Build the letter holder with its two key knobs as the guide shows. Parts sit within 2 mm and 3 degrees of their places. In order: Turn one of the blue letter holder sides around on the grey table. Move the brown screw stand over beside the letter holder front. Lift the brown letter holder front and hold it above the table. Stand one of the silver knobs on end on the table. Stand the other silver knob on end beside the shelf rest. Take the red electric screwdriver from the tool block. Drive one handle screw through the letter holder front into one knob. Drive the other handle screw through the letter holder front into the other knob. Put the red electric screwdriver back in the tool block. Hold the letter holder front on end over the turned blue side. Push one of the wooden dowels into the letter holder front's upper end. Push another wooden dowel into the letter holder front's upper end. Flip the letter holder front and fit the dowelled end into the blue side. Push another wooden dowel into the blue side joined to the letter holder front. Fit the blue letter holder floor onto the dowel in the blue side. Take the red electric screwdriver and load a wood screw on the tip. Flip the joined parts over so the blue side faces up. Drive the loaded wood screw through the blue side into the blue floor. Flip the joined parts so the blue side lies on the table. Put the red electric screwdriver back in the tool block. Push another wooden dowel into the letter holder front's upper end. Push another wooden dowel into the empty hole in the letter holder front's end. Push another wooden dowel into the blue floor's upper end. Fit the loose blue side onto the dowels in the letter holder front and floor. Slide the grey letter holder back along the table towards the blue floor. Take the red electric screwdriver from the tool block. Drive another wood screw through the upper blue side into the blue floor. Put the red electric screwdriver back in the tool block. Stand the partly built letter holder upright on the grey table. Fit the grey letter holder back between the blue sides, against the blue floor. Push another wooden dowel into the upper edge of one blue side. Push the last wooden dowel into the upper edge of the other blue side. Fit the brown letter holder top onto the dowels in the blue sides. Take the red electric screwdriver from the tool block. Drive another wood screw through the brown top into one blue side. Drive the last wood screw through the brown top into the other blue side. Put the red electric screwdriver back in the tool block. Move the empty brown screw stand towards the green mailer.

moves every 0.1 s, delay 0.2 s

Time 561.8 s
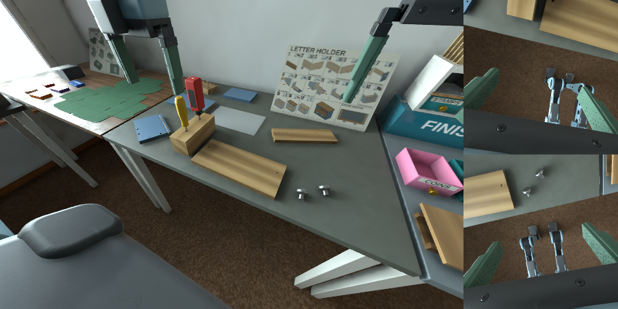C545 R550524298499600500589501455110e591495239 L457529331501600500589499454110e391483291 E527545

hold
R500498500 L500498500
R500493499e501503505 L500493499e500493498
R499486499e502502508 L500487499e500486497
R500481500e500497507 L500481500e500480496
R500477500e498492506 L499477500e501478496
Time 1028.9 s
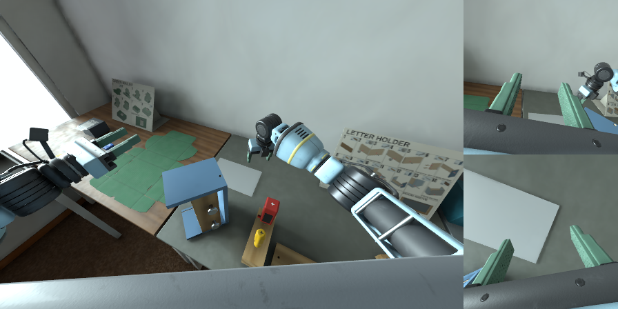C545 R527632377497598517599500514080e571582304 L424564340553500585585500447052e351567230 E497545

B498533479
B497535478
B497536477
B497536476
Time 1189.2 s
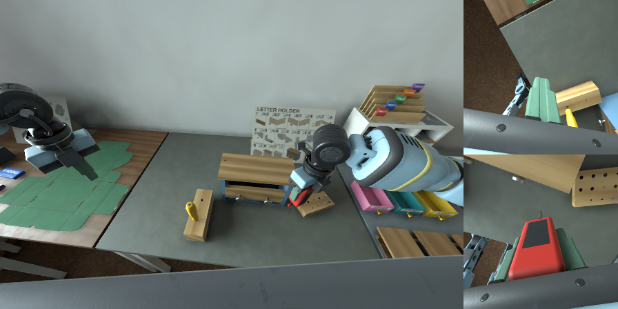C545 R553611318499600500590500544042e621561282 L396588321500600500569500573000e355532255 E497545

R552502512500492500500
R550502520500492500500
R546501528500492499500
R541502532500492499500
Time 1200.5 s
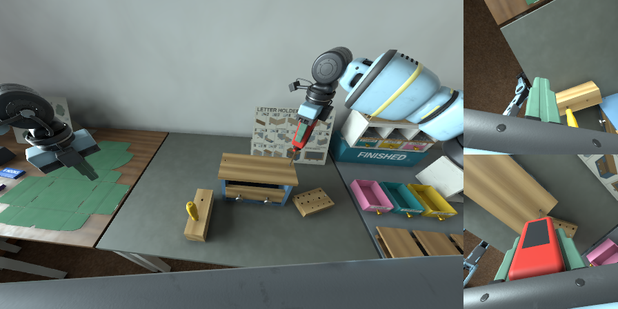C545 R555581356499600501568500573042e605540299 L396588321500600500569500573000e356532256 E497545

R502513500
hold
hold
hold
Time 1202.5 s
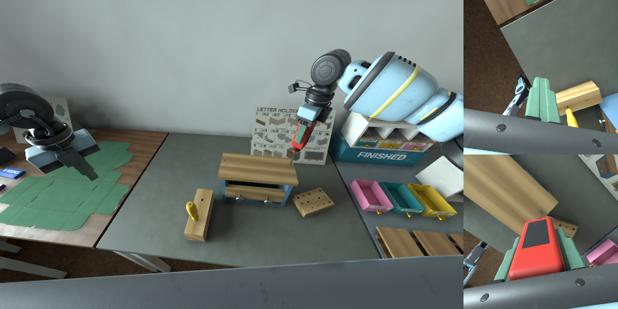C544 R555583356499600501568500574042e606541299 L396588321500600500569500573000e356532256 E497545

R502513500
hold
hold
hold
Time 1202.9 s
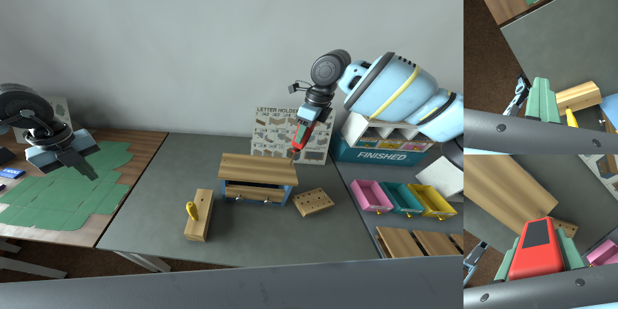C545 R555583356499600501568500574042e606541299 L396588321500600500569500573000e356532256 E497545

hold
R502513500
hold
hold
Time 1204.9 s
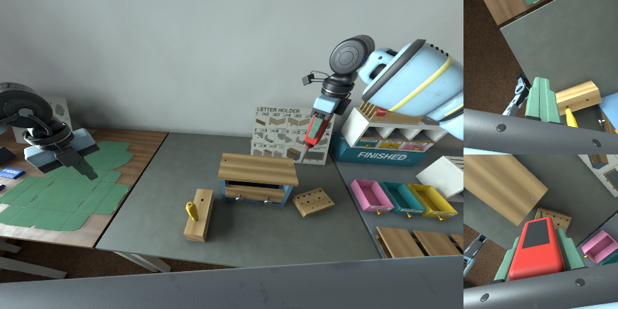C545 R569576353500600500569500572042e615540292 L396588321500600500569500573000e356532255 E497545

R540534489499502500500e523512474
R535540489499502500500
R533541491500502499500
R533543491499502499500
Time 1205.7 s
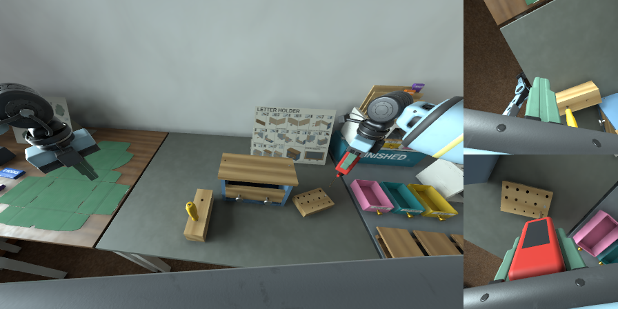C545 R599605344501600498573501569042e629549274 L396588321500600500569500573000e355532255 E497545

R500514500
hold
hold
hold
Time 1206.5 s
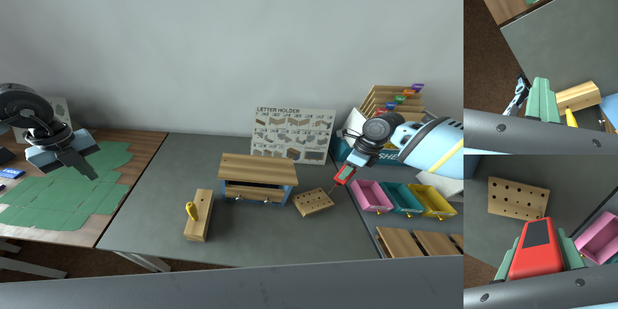C545 R602618344501600500573500568042e629553273 L396588321500600500569500573000e355532255 E497545

hold
R500499499500500501500
hold
R500500500
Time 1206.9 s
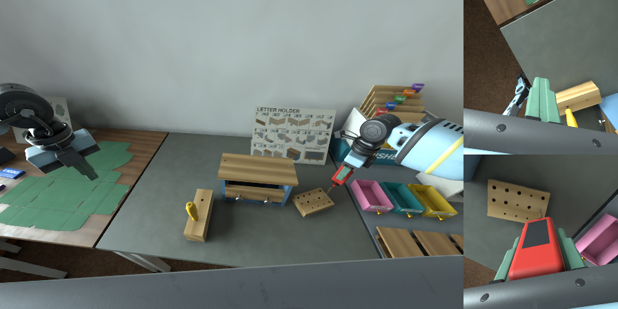C545 R602619344500600500573500568042e629553273 L396588321500600500569500573000e355532255 E497545

hold
R500501500
R500502500
R500504499e500498501
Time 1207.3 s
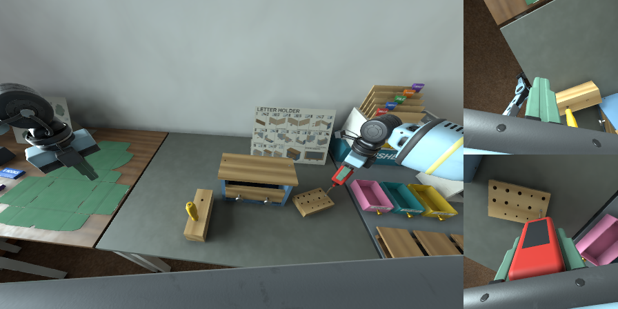C545 R602619344500600500573500568042e629554273 L396588321500600500569500573000e355532255 E497545

R500505499
R500505500
R500507500
R500506500
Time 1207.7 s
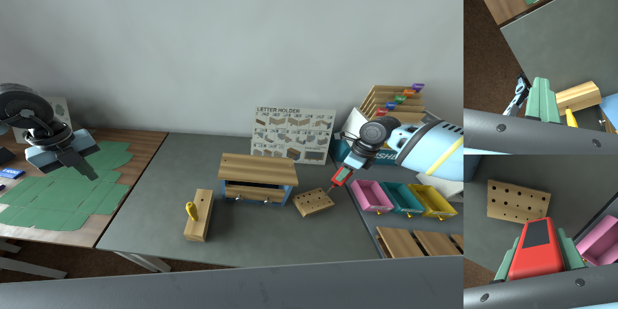C545 R602620344500600500573500568042e629553273 L396588321500600500569500573000e355532255 E497545

hold
hold
hold
R501503499
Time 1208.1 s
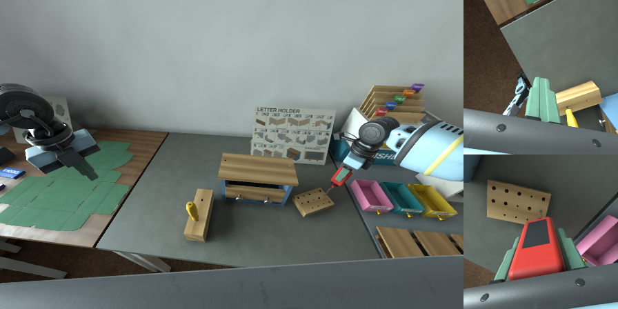C545 R602620344500600500573500568042e629553274 L396588321500600500569500573000e356532255 E497545

R501500499
R501494500
R500488500
R500479500
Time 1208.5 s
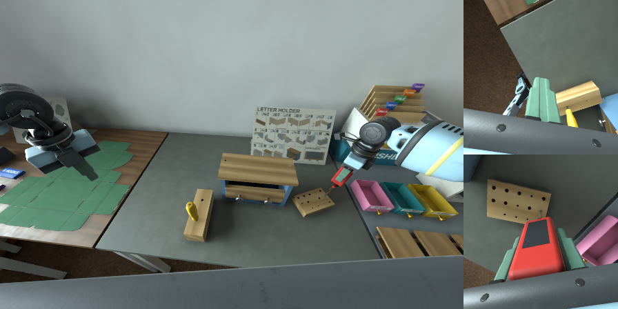C545 R602620343500600500573500568042e629553273 L396588320500600500569500573000e355532255 E497545

R500476499
R500479500
R500485500
R500492500
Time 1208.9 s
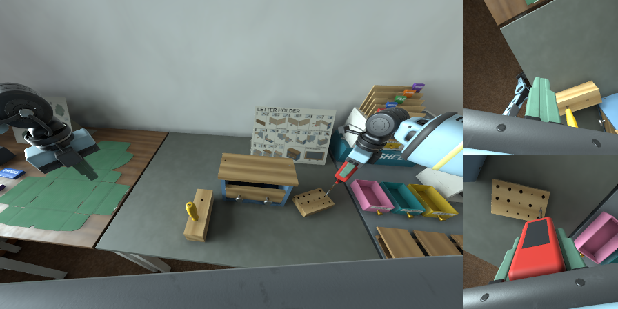C545 R602612344500600500573500568042e630551272 L396588321500600500569500573000e355532255 E497545

hold
hold
R495486501500501500500
R491471501
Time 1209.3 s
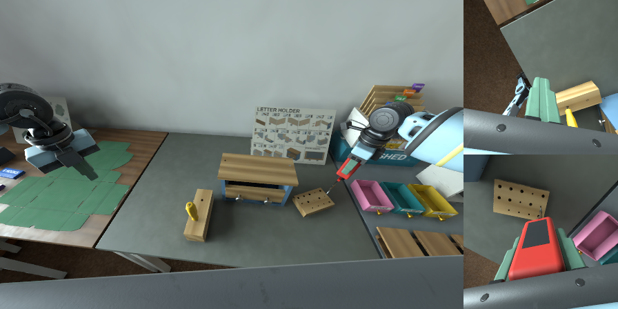C545 R602609344500600500573500568042e630550272 L396588321500600500569500573000e355532255 E497545

R487458502500502500500
R485453501500503500500e495484508
R484450502500503500500e493482511
R483451503500503500500e491483513
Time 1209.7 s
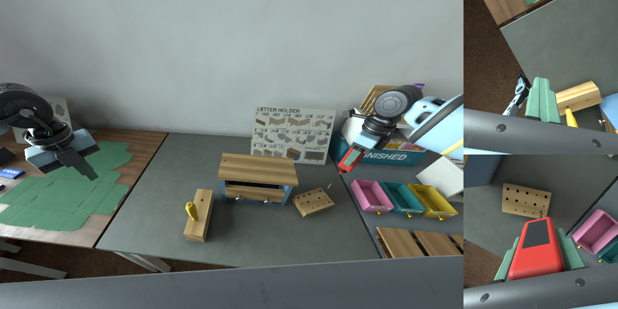C545 R597594345500600500575500566042e628546275 L396588321500600500569500573000e355532255 E497545

R476456503499503500500e488485516
R468460505500503500500
R460470506500504500500
R454480507500504500500
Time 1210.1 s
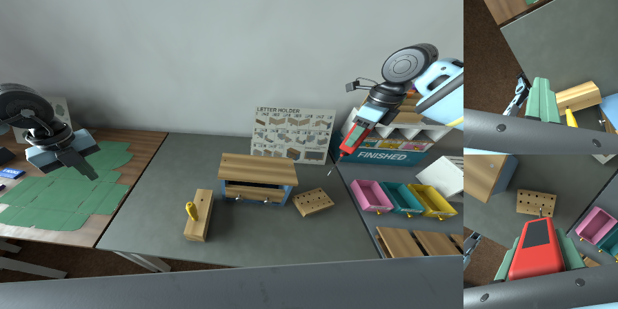C545 R587574346500600500578500562042e623539282 L396588321500600500569500573000e355532255 E497545

R451489509500504500500
R449495509500505500500
R449498509500505500500e470493524
R449498508500504500500e469492523
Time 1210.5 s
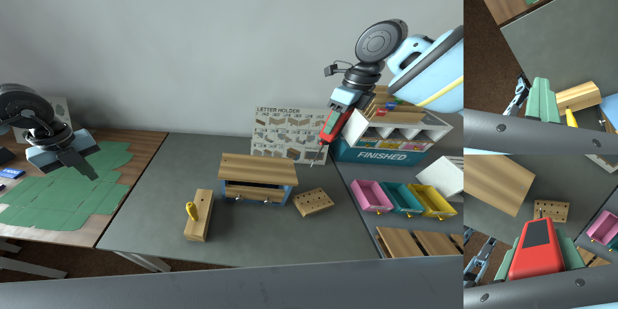C545 R569569350500600500582500557042e615536290 L396588321500600500569500573000e355532255 E497545

R449497508500504500500e466494522
R449498508500504500500e463496522
R448496509501504501500e461494519
R449499509500504500500e459495518
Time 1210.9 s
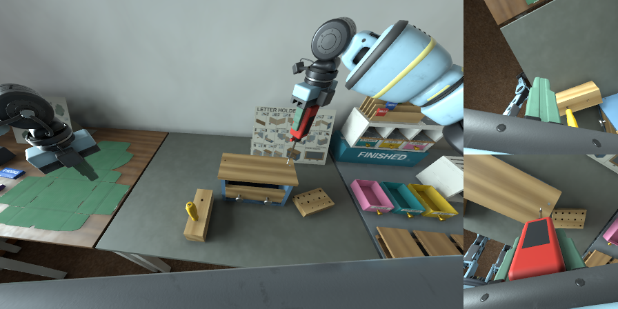C545 R547568353500600499586500552042e601534301 L396588321500600500569500573000e355532255 E497545

R449498509500504500500e457495516
R449499508500505500500e456496513
R451498508501504500500e456495509
R454500508501504500500e456496507
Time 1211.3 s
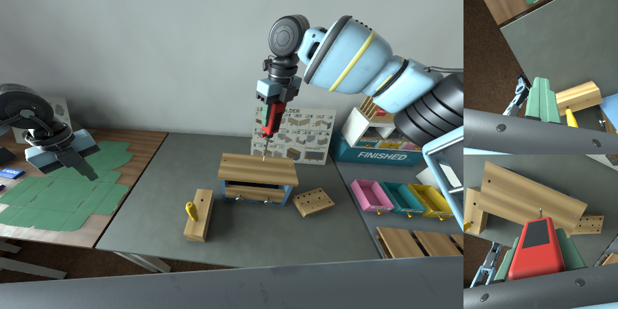C545 R524568357500600499589500546042e583532309 L396588320500600500569500573000e355532255 E497545

R458503507500504500500e458499505
R462504507500503500500e460500502
R466504507501502501500e463500501
R468505506501502501500e465500498
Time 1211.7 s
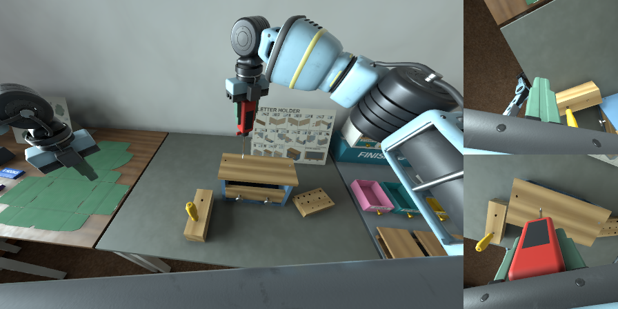C545 R505568361500600499591500541042e564530312 L396588320500600500569500573000e355532255 E497545

R472507505500502500500e466502498
R476504505500502500500e469500496
R486503503
hold
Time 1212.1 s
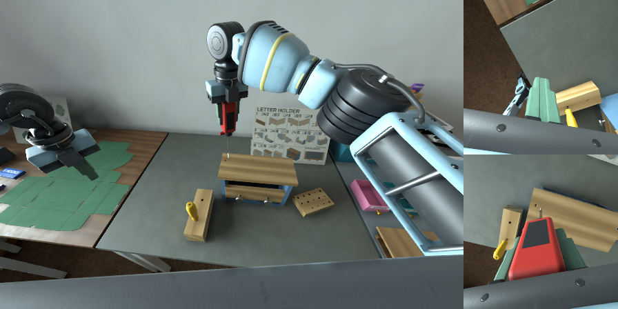C545 R491571364500600500593500538042e548531312 L396588321500600500569500573000e355532255 E497545

R501499500
hold
R500499500
R500501499
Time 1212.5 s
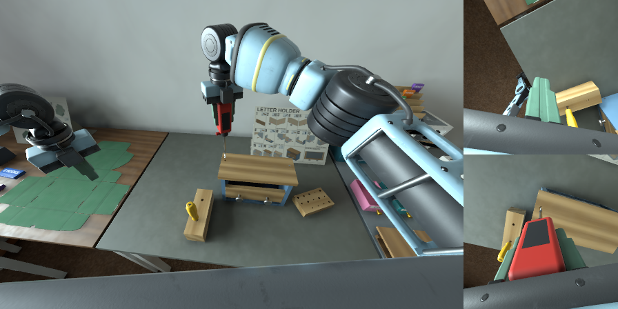C545 R489572365500600500593500537042e543531312 L396588321500600500569500573000e355532255 E497545

R501503499
R502505499
R501505499
R500505499
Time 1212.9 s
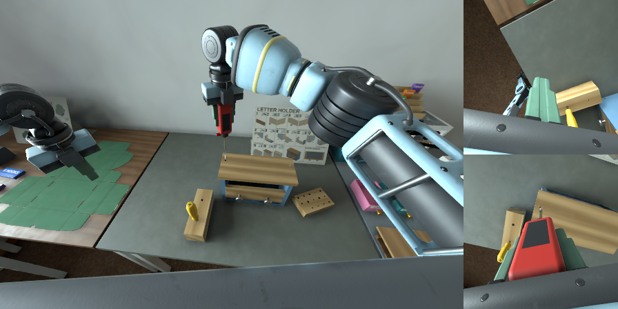C545 R489573364500600500593500537042e544532312 L396588321500600500569500573000e355532255 E497545

R500504499
R501504500
R501504500
R500505500
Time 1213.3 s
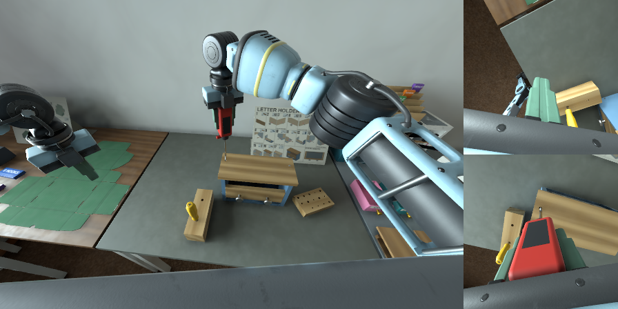C545 R490575364500600500593500537042e545533312 L396588321500600500569500573000e356532255 E497545

R499505500
R500505499
R500504499
R500504500
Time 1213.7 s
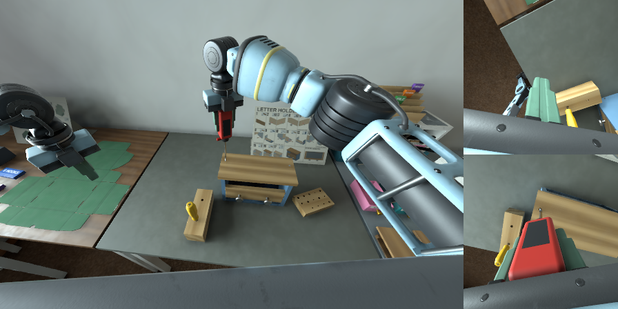C545 R490578364500600500593500537042e545534312 L396588321500600500569500573000e355532255 E497545

R500505500
R500499500
hold
hold
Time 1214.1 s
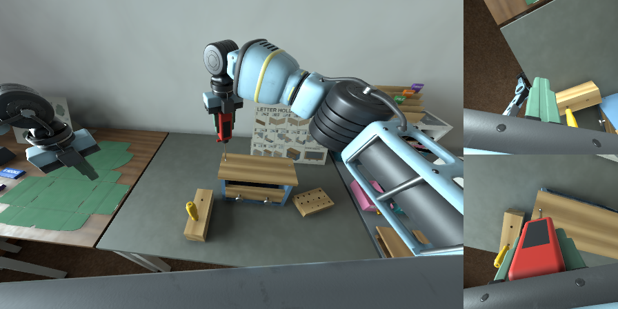C545 R489579364500600500593500537042e545535313 L396589321500600500569500573000e355532256 E497545

hold
hold
hold
hold
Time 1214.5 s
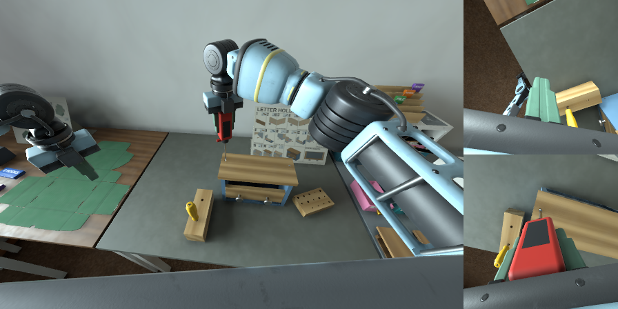C545 R489579364500600500593500537042e545535313 L396588321500600500569500573000e355532255 E497545

R501501500
R502504499
R502507499
R501509499
R500511500
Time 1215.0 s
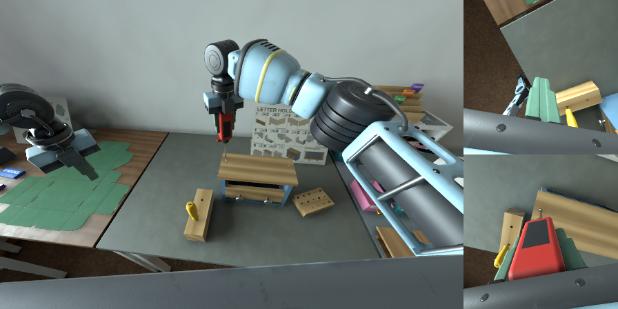C545 R490579364499600501593501537042e547536313 L396589321500600500569500573000e355532256 E497545

hold
R501512500
hold
hold
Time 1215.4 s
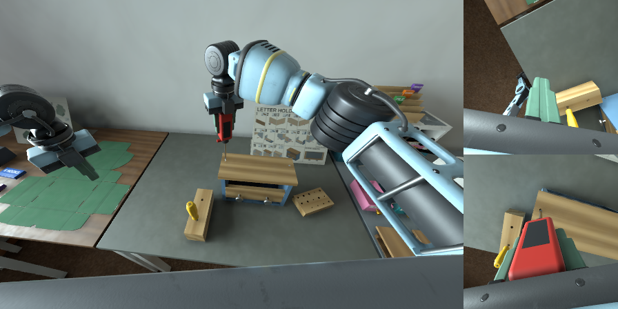C545 R490580364499600501593501538042e547536313 L396589321500600500569500573000e356532256 E497545

hold
hold
hold
R501511500
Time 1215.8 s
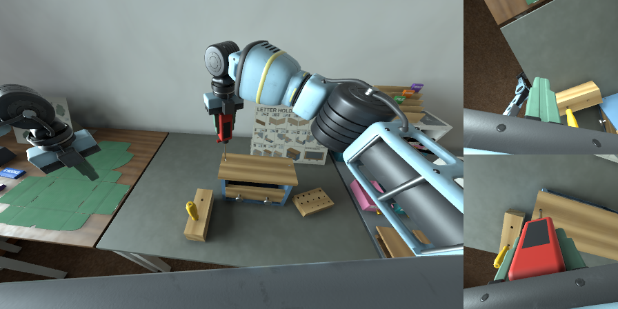C545 R490580364499600501593501538042e547536313 L396589321500600500569500573000e356532256 E497545

hold
R501511500
hold
R501511500
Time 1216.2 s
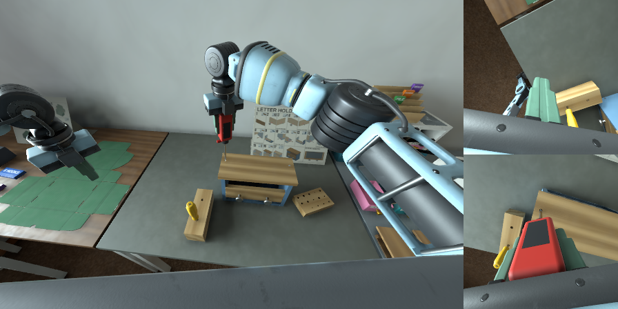C545 R490580364499600501593501538042e547536313 L396589321500600500569500573000e355532256 E497545

hold
hold
hold
hold
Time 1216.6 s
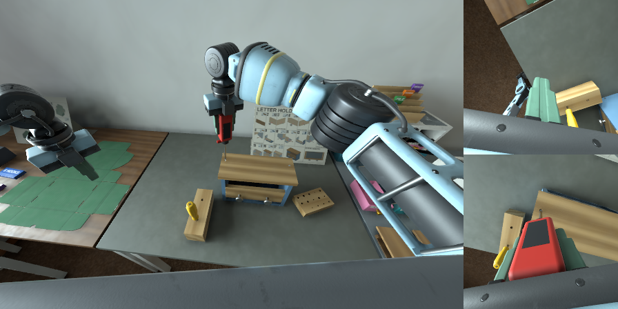C545 R490580364499600501593501538042e547537313 L396589321500600500569500573000e355532256 E497545

hold
hold
R502510500
R502511500
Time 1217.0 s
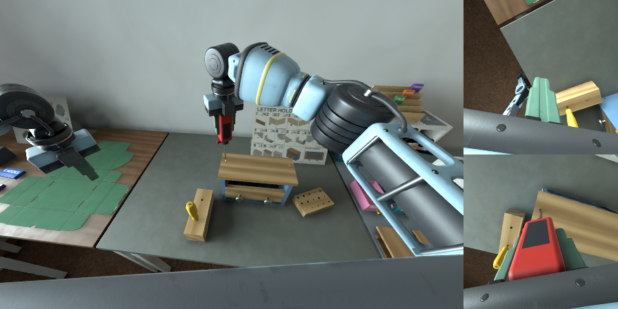C545 R490581364499600501593501538042e547537313 L396588321500600500569500573000e356532256 E497545

R501512500
R501512500
hold
R501512500
